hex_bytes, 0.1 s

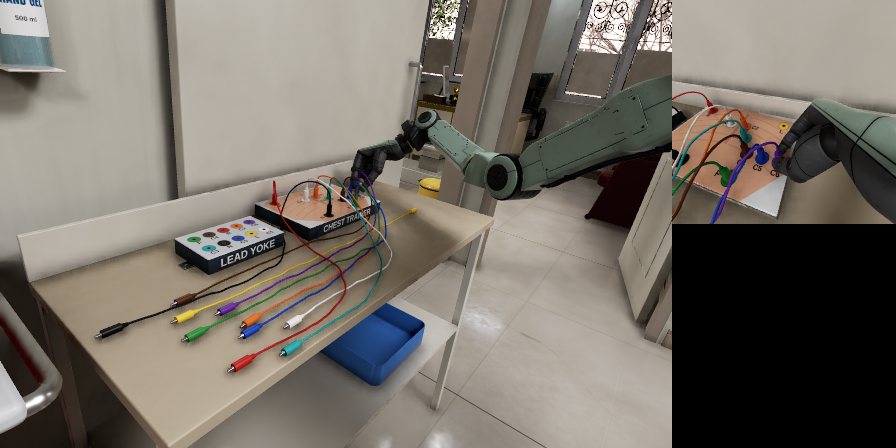R 101 356 1129, -35 82 -45, -77 3 64, 1, tips 17 41 148, 22 67 151, 8 54 75, -14 52 67. Base. Camera 424, 4 40 92, 100 -9 0

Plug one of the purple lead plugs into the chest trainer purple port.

80E7F97FB7E87EE7F1FD18008008007FF81A807800800800800800800800800800
